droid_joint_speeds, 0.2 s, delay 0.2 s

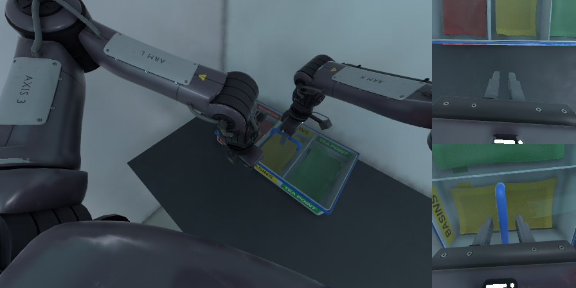R joints 103 11 -120 61 -72 24 76, 607 -113 911, 0 0 -100, -90 43 0, 40. L joints 115 26 -108 123 -66 -1 156, 417 24 967, 25 -15 -96, -50 -86 0, 16. Torso joints 705. Base. Camera 128 23 1409, 58 19 -79, 31 -95 0

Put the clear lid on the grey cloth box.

[0.51, 0.02, -0.27, 0.21, -0.01, 0.45, 0.07, 0.63, 0.01, 0.00, 0.01, 0.00, 0.00, 0.01, 0.00, 0.86, -0.004, 0.000, 0.000, 0.00]
